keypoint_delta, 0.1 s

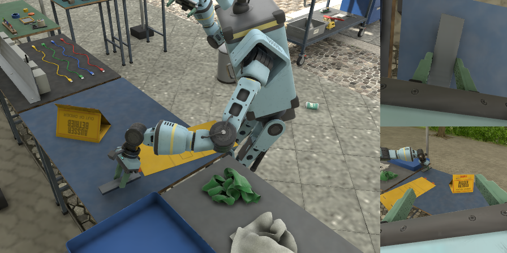R -58 547 1715, -44 15 -89, -87 -34 37, 110. L -270 936 901, -36 90 -24, -57 -1 82, 40. Base. Camera 1792, 0 60 80, 100 0 0

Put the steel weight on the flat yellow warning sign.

R500500501 L522489518518501482468499543 B500500500
